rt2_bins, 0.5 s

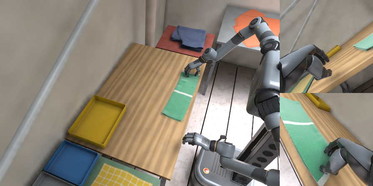R 503 -312 23, -1 7 -100, 87 49 2, 43, tips 17 17 123, 26 77 125, 6 77 125, -15 77 121. L 351 297 82, 65 3 -76, -76 -3 -65, 25, tips 17 -26 123, 25 -68 124, 6 -68 124, -14 -67 121. Base. Camera 326 991 1234, 29 -59 -75, -90 -43 0

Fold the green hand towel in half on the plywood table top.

0 119 129 127 129 128 123 136 128 128 128 128 128 128 128 128 128 128 128 128 128 128 128 128 128 128 187 128 128 128 128 128 128 128 128 128 128 128 128 128 128 128
